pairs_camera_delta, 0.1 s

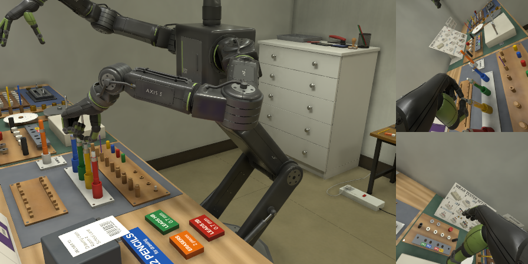R -579 -298 1203, 0 93 36, -90 16 -41, 96, tips 15 -12 123, 21 106 124, 4 106 125, -13 107 122, -28 104 102. L -305 27 959, -15 94 31, 89 27 -37, 0, tips 18 -35 106, 19 -53 108, 6 -43 70, -10 -41 63, -22 -39 57. Base. Camera 505, 0 -93 -36

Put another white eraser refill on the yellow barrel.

R: position x=+0 y=+0 z=+0 | L: position x=+1 y=-1 z=+0 rotation rx=-0.5 ry=+0.6 rz=-1.4 thumb thumb_x=+0 thumb_y=-2 thumb_z=-1 index index_x=+0 index_y=+2 index_z=-1 middle middle_x=+0 middle_y=+0 middle_z=+1 ring ring_x=+0 ring_y=+0 ring_z=+0 little little_x=+0 little_y=+0 little_z=+0 | base forward=+0 left=+0 turn_left=+0.0
